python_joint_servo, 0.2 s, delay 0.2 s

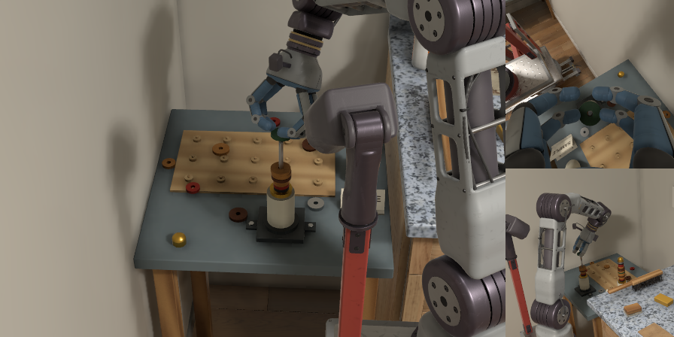R joints -31 12 106 30 81 -39, 599 318 229, -49 28 -82, 50 87 0, 15, tips 19 -20 129, 18 11 128, -18 21 131, -18 -22 130. Torso joints 299. Camera -563 249 1118, 77 7 -64, 8 -100 -2
arm.servo_j([-0.541, 0.214, 1.856, 0.529, 1.420, -0.682])
arm.gripper.move(0.015)
arm.move_thumb(0.019, -0.020, 0.129)
arm.move_index(0.018, 0.011, 0.128)
arm.move_middle(-0.018, 0.021, 0.131)
arm.move_ring(-0.018, -0.022, 0.130)
torso.move(0.299)

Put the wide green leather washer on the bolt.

arm.servo_j([-0.541, 0.247, 1.908, 0.537, 1.347, -0.727])
arm.move_thumb(0.019, -0.019, 0.129)
arm.move_middle(-0.018, 0.013, 0.128)
arm.move_ring(-0.018, -0.014, 0.127)
